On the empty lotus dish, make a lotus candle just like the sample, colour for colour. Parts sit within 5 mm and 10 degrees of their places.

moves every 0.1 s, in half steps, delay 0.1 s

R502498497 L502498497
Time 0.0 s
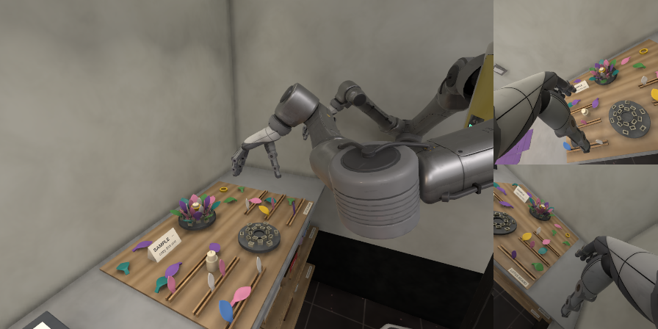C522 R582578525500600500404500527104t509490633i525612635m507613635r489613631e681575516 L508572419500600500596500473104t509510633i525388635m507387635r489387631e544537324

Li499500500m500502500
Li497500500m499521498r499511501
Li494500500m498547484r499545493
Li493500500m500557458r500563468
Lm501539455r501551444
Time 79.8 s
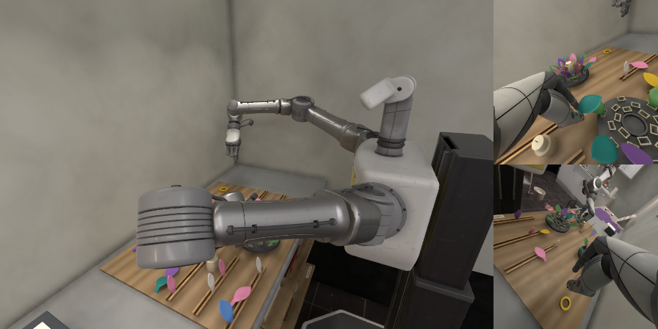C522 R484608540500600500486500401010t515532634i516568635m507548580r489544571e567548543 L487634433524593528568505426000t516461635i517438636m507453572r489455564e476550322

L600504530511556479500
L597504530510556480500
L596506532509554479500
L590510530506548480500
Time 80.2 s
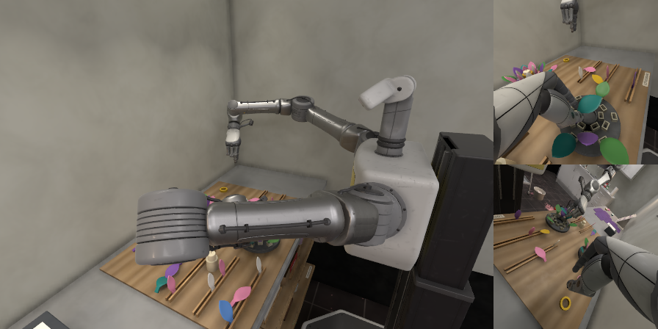C522 R484608540500600500486500401010t515532634i516568635m507548580r489544571e567548543 L508634439546586521535504406000t516461635i517438636m507453572r489455564e472553331

L578516527502542482500
L557522518502530487500
L534524510501518491500
L515520503
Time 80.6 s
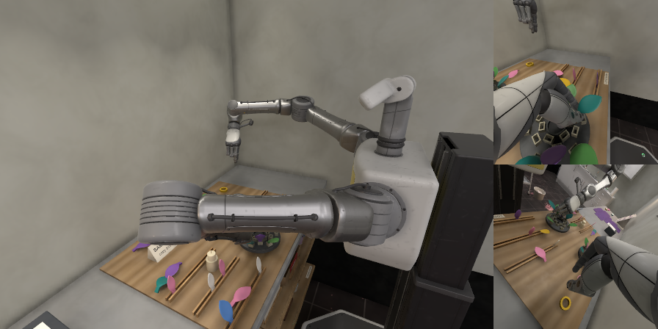C522 R484608540500600500486500401010t515532634i516568635m507548580r489544571e567548543 L522638444559580509510504401000t516461635i517438636m507453572r489455564e468558342

L507508500501502498500t501494498i501507498
hold
Lm500500501
hold
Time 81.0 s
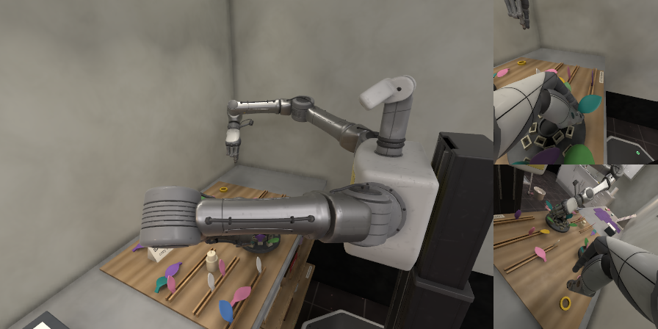C522 R484607540500600500486500401010t515532634i516568635m507548580r489544571e567548543 L524639444560580508508504400000t516462635i517438636m507453572r489455564e468560343

L501504498503498499500
L501510496508492498500
L501514496509490497500
L501516496
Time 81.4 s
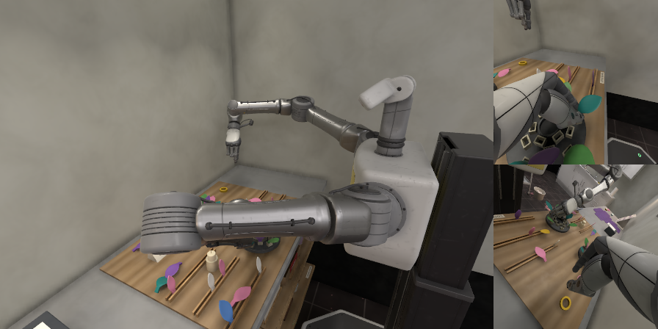C522 R484608540500600500486500401010t515532634i516568635m507548580r489544571e567548543 L523641444560579513512507401000t516462635i517438636m507453573r489455564e468567338

L502514497
L503512499
L503508499
hold
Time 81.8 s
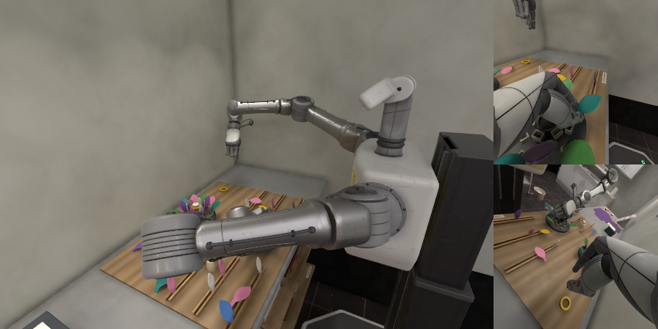C522 R484608540500600500486500401010t515532634i516568635m507548580r489544571e567548543 L523644444561578514513508401000t516462635i517438636m507453573r489455564e468571337

hold
Lt500497499i500503499
L502500501501500503500t500501500i500501500
Li500499500
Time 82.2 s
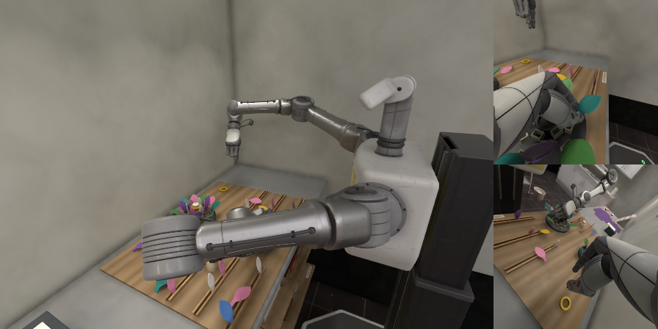C522 R484608540500600500486500401010t515532634i516568635m507548580r489544571e567548543 L523644444561578515513508401001t516462635i517438636m507453573r489455564e468571337

L501500498500500500500
L501502498t500501500i500499500
Li500498500
Lt499505500i499495500
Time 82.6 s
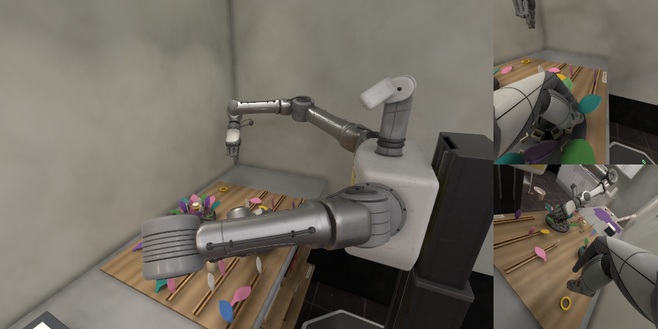C522 R484608540500600500486500401010t515532634i516568635m507548580r489544571e567548543 L523644444560578514513508401003t516463635i517436636m507452573r489455564e468571337

L500496500t499505500
L498478499t499505500
L503458499t500501500m500500502r500500502
L531450501t500497499i500501499m500501503r500501504
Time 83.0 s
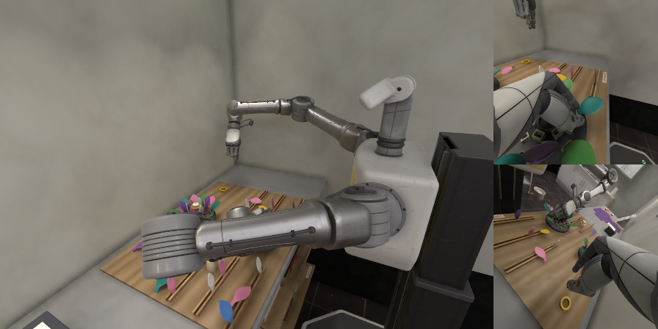C522 R484608540500600500486500401010t515532634i516568635m507548580r489544571e567548543 L523641444560578515513508401011t515469635i516432636m507452573r489455565e468567337

L562454500m500501504r500501505
L581474500m500501504r500501504
L580498502t500499500m500500502
L552518501501500498500i500501500m500499502
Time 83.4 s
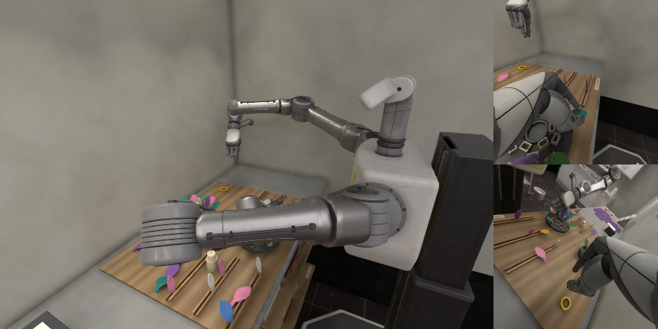C522 R484607540500600500486500401010t515532634i516568635m507548580r489544571e567548543 L535634444560579514513508401006t516466634i517433635m507454578r489457570e467568342

L519528500r500500501
L485516497
L469498496
L475490498m500500501
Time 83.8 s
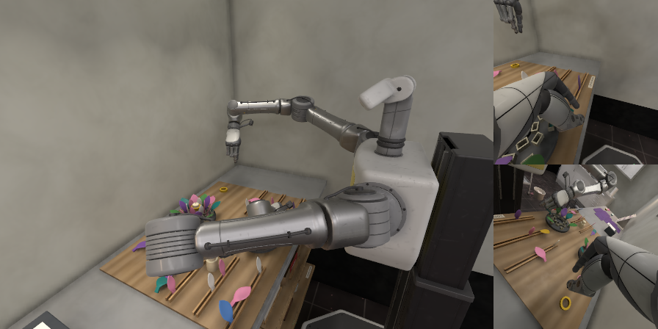C522 R484608540500600500486500401010t515532634i516568635m507548580r489544571e567548543 L537638444561578515513509401006t516466634i517434635m507453580r489457571e467572341

hold
hold
hold
hold
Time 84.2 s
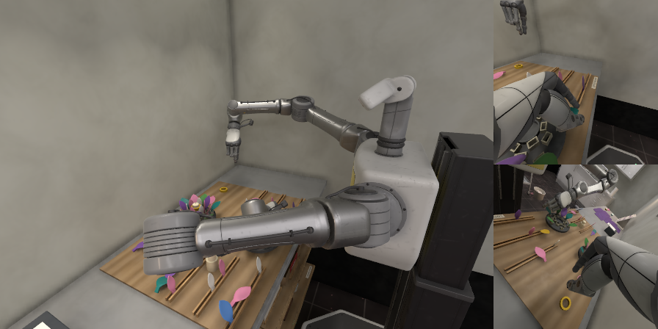C522 R484608540500600500486500401010t515532634i516568635m507548580r489544571e567548543 L535637444561578515513509401006t516466634i517434635m507453580r489457571e467571340

hold
L502500497
hold
hold
hold
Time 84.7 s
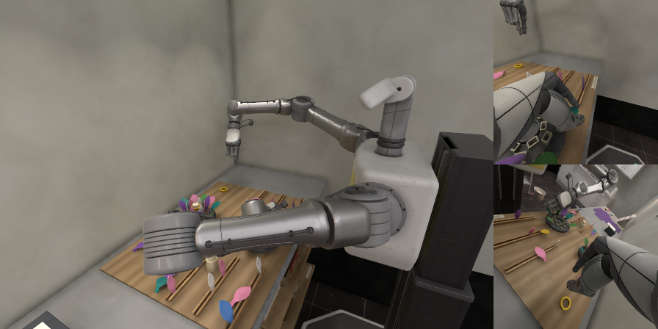C522 R484608540500600500486500401010t515532634i516568635m507548580r489544571e567548543 L535637444561578515513509401006t516466634i517434635m507453580r489457571e467571340

L513490499i500499500
L518476498500502500500
L497458491499512502500
L464448479499524504500
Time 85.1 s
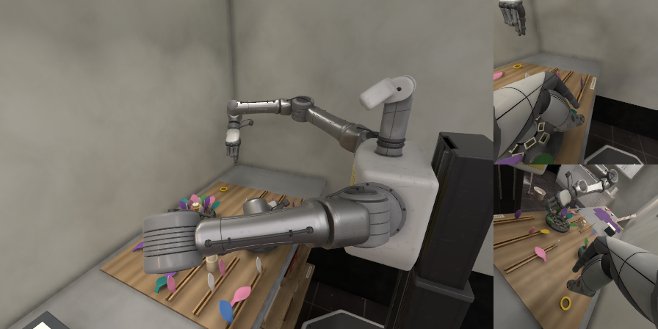C522 R484608540500600500486500401010t515532634i516568635m507548580r489544571e567548543 L537635444561578514512508401006t516466634i517433635m507453581r489457571e467565341

L430458468501538506500e525362509
L409478460500548507500e525384521
L398490455498554506500
L396494451498556506500e509452534
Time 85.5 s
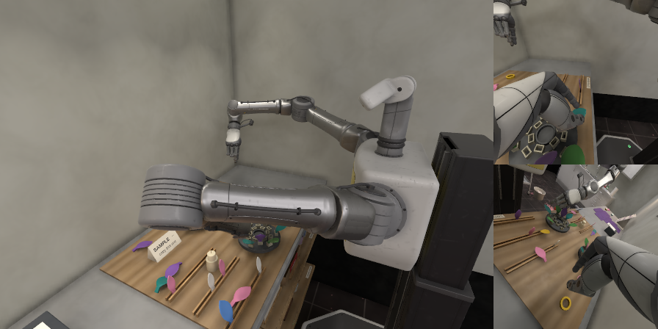C522 R484607540500600500486500401010t515532634i516568635m507548580r489544571e567548543 L522628436559581498484509402006t516466634i517433635m507453581r489457571e472542343

L399496450500558507500e496496528
L399498450499558509500e489520524
L399500450499556509500e485534526
L400498451500556507500e486530536
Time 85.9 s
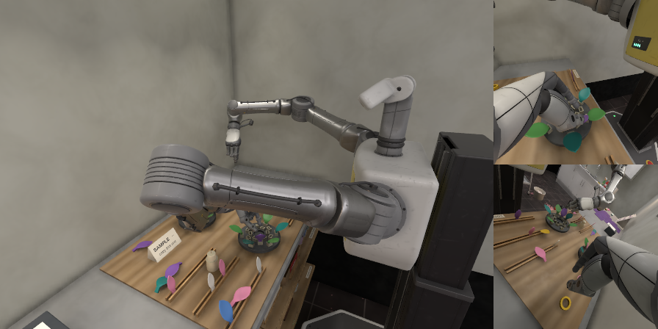C522 R484608540500600500486500401010t515532634i516568635m507548580r489544571e567548543 L501628426549584477447508416006t516466634i517433635m507453581r489457571e471544346

L401498450501556506500e488518547
L401498450501556506500e489516553
L403498451503556507500e489520553
L404500449503558507500e491520554
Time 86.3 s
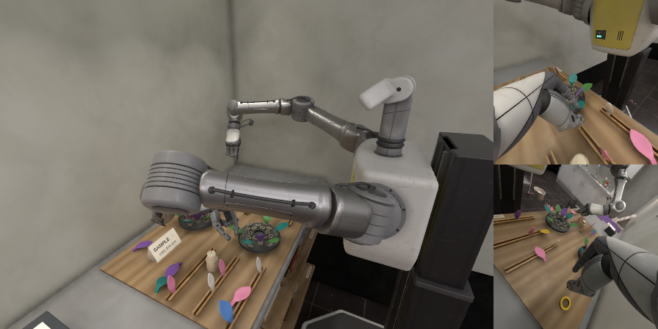C522 R484608540500600500486500401010t515532634i516568635m507548580r489544571e567548544 L479627415534587464419508442006t516466634i517433635m507453581r489457571e469547353

L402500448504558505500e493518555
L402502448504556505500
L404504449504556505500
L404506446504556505500
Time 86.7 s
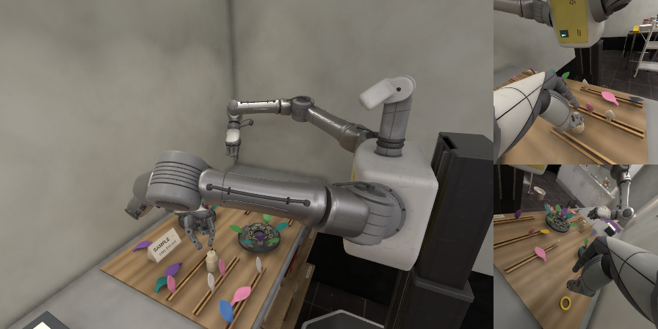C522 R484608540500600500486500401010t515532634i516568635m507548580r489544571e567548544 L458628404516589458403507477006t516466634i517433635m507453581r489457571e468550361

L404508446503556502500
L405514448503556502500
L415532451503550502500
L429546458502542504500
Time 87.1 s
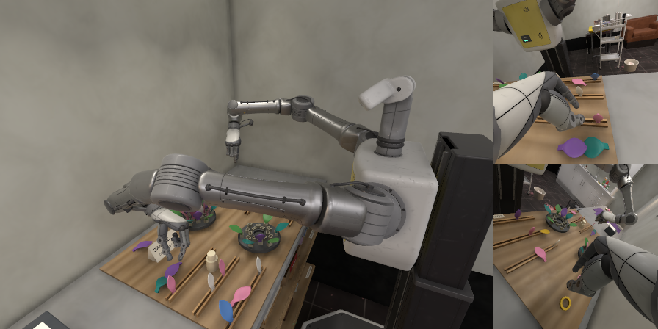C522 R484608540500600500486500401010t515532634i516568635m507548580r489544571e567548544 L438631394499591459401506516006t516466634i517433635m507453581r489457571e467555366

L454546472502530504500
L477536485501518503500
L493518493
L499506497
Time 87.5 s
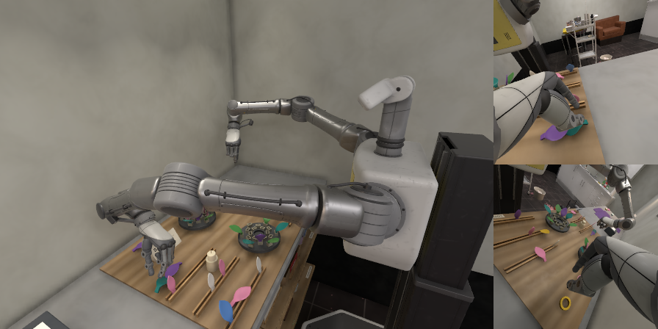C522 R484608540500600500486500401010t515532634i516568635m507548580r489544571e567548544 L429640389492592462406505533006t516466634i517433635m507453581r489457571e466560369

hold
hold
hold
R503500495
R503506488501502496500e488520500
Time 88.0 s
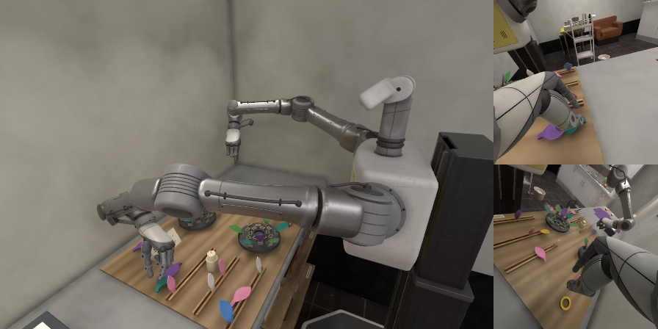C522 R484608540500600500486500401010t515532634i516568635m507548580r489544571e567548544 L429640389491592461406505533006t516466634i517433635m507453581r489457571e466560369

R503514478502506489500e487532501
R502522468503510488500e488544507
R499524461506512487500e492554509
R499520458508518488500e497566512
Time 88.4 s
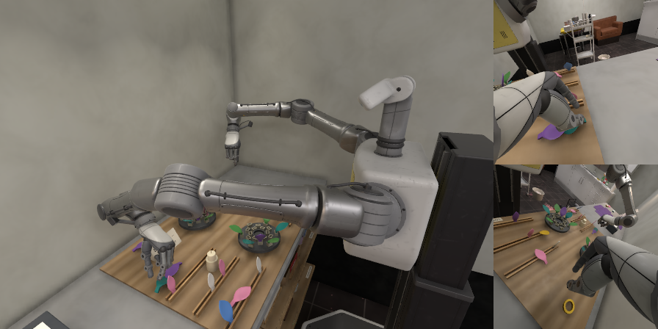C522 R484611535507600502481503402010t515532634i516568635m507548580r489544571e567555546 L429640389491592462406505533006t516466634i517433635m507453581r489457571e466560369

R497512460509524489500e500574512
R498504467509530494500e504578512
R494492477509538501500e508580513
R494480487507546507500e518582512 Le500510507
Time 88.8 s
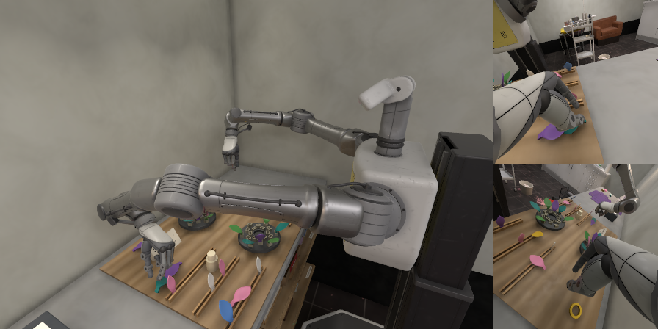C522 R483613528515599507464512408010t515532634i516568635m507548580r489544571e569570549 L429640389491592462406505533006t516466634i517433635m507453581r489457571e466560369

R498468499505550510500e524582511
R502460511501552513500e523572508
R506458520497552515500e523568505
R507460526496548517500e519558503
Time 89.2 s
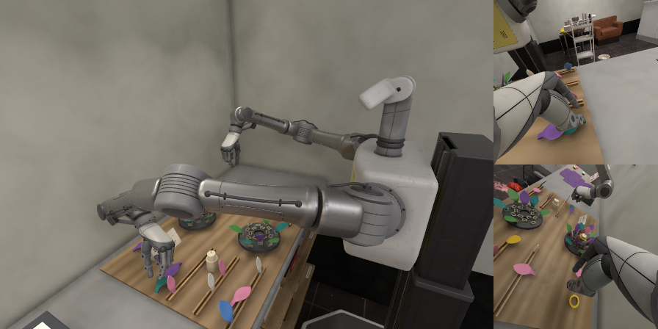C522 R482607529509599505432510427010t515532634i516568635m507548580r489544571e576585551 L429640389491592462406505533006t516466634i517433635m507453581r489457571e466560369

R511464527496540514500e516548501
R510472521496530509500e510532499
R508482513498518506500e506518499
R505492503501508503500
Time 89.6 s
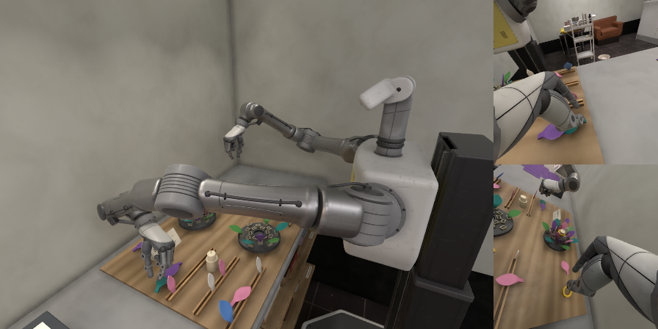C522 R484600534501600500415501448010t515532634i516568635m507548580r489544571e580592552 L429640389491592461406505533006t516466634i517433635m507453581r489457571e466561369

hold
R501498498500500500500
hold
hold
hold
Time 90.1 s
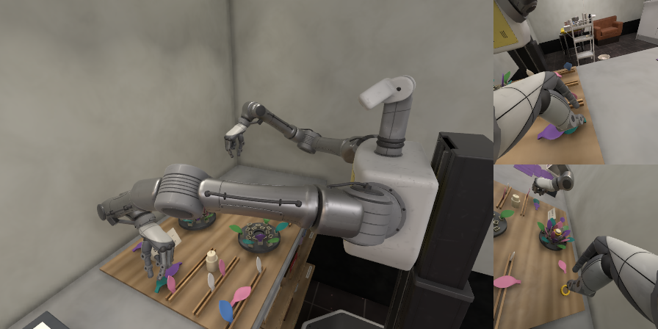C522 R484599534500600500414500449010t515532634i516568635m507548580r489544571e580592552 L429640389491592461406505533006t516466634i517433635m507453581r489457571e466561369

L506492509500506500500t500502500i500498500
L509484523503514499500
L514474545503528499500e509476542
L518466564504540498500t500501500i499499500
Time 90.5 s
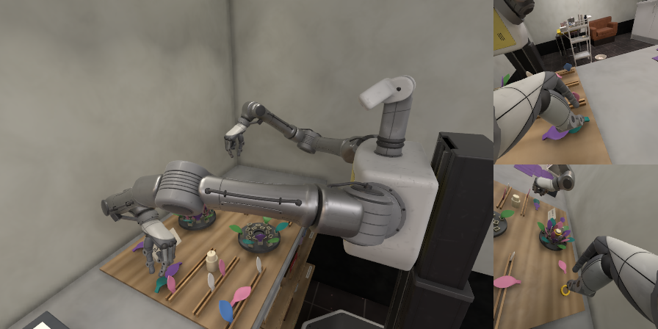C522 R484599534500600500414500449010t515532634i516568635m507548580r489544571e580592552 L430638394487592464410504543009t516467634i517432635m507453581r489457571e467557372

L520460580504550498500
L521458585504554498500
L521460588502556497500
L521462588502556497500
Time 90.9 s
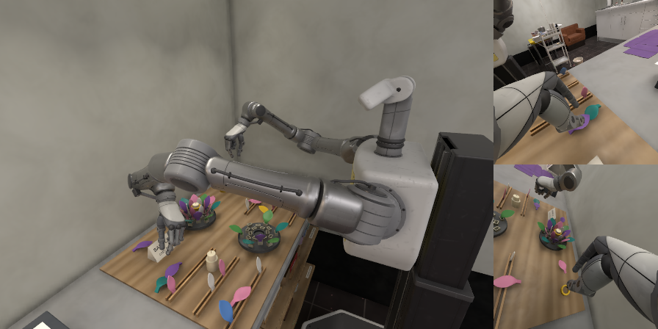C522 R484599534500600500414500449010t515532634i516568635m507548580r489544571e580592552 L433630412477593473432505573009t516468634i516431635m507453581r489457571e471549384

L521466588502556497500
L520468587502558497500
L520474587502558497500
L520478587502556497500
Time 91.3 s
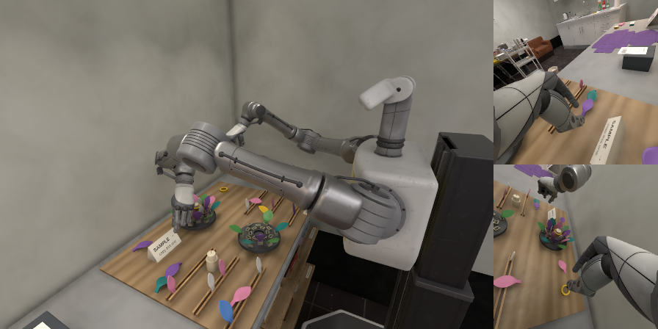C522 R484599534500600500414500449010t515532634i516568635m507548580r489544571e580592552 L436623431471595485468505595010t516468634i516431635m507453581r489457571e477542395

L518484589503556495500e532482557
L518488589501558496500e532488554
L518490589501558496500e529494550
L518494589501558496500
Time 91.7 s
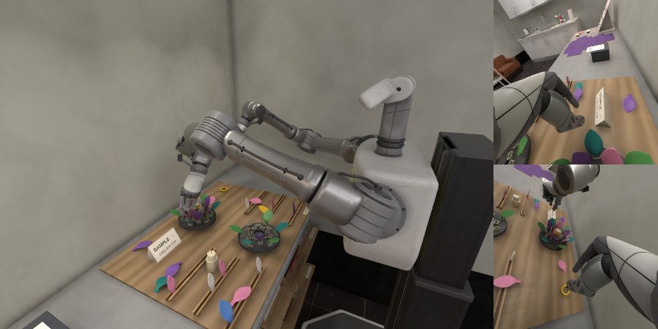C522 R484600534500600500414500449010t515532634i516568635m507548580r489544571e580592552 L440621451471596497509505599010t516468634i516431635m507453581r489457571e483539405

L518498589501558496500
L517500588501558496500
L516502589499558497500
L516506589499558497500
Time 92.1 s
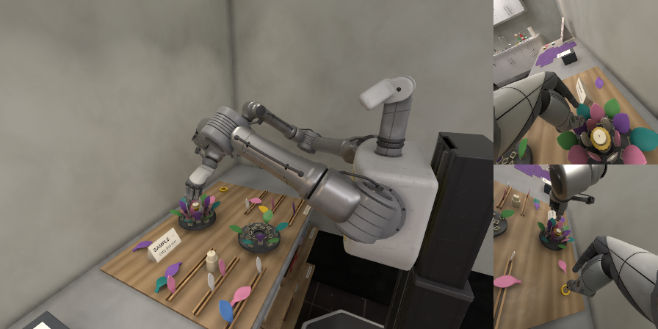C522 R484599534500600500414500449010t515532634i516568635m507548580r489544571e580592552 L443621470476597507548505587010t516468634i516431635m507453581r489457571e488538414

L516510589499558497500
L516514589499558497500
L516518589499558497500
L516522589499558497500
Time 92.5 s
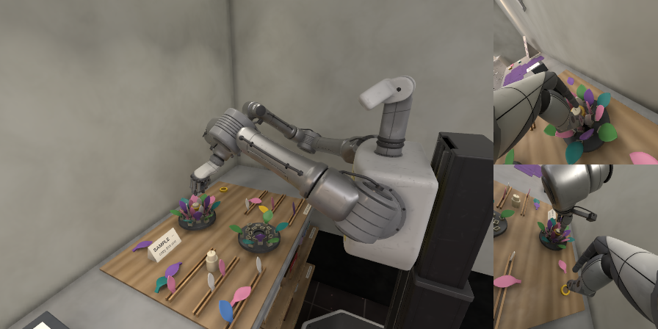C522 R484599534500600500414500449010t515532634i516568635m507548580r489544571e580592552 L447624490483598513580506560010t516468634i516431635m507453581r489457571e492542420

L516526589499558497500
L516532589498558499500
L514536588500556500500
L514536588500556500500
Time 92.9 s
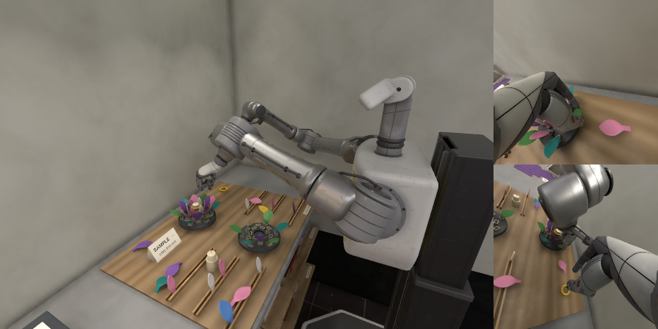C522 R484600535500600500414500450008t515532634i517566635m507548580r489544571e580592552 L450631509491598516597505523010t516468634i516431635m507453581r489457571e494550427

L515538584498554499500
Ri499509501 L520540575494546506500
Ri498514502 L519538555490532512500
Ri497519503 L520534535485516516500
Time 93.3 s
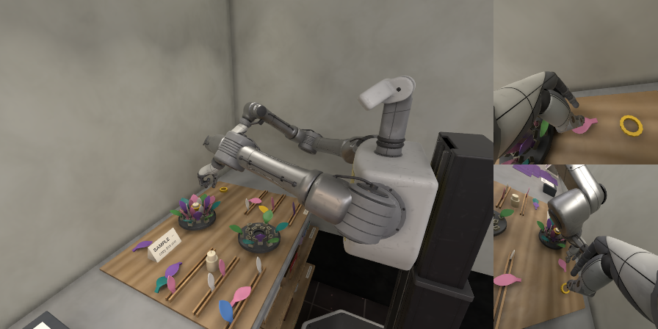C522 R485600536499600499413499450003t515532634i518556632m507547580r489544571e581593553 L451636524505597524599497488010t516468634i516431635m507453581r489457571e492560426

Ri497522504 L518526516
Ri497524504 L516520505479494522500
Ri497521502
Ri498517501
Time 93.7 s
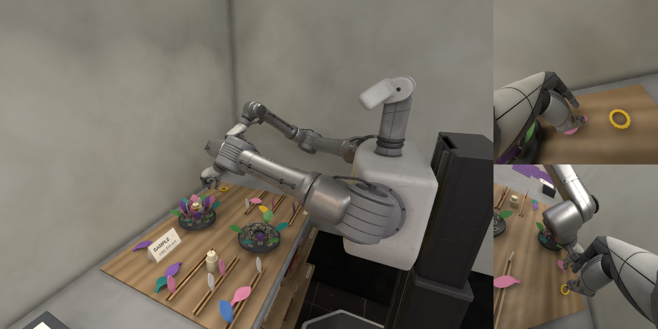C522 R484599535499600499413499450010t516532634i516570635m507548580r489544571e580592552 L453640527503597525598502482010t516468634i516431635m507453581r489457571e493562428

R499500490
R506496506i500503500
R509490523501502498500i501493500
R513476542500514500500i501487500
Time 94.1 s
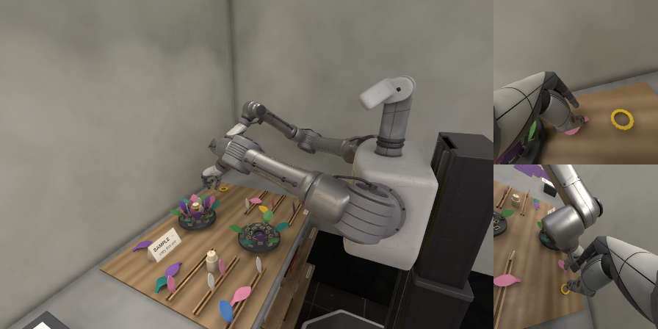C522 R485599537500600500413500450018t515532634i515585636m507548580r489544571e580592553 L453640527498598517599505486010t516468634i516431635m507453581r489457571e497563432

R513460556500528500500i502483499
R512446558502540501500i502485498
R508440553503548499500i500496499
R504440548503554499500
